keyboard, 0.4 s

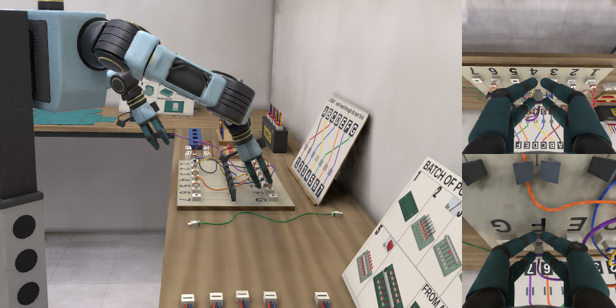R 109 454 1547, 44 90 4, -7 -1 100, 4, tips 18 -10 131, 19 10 131, -19 13 132, -19 -13 132. L -210 375 1671, 50 87 4, -9 0 100, 3, tips 18 10 131, 19 -10 131, -19 -13 132, -19 13 132. Base. Camera 509, 1 24 97, 100 -3 0

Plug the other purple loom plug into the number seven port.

R> f8
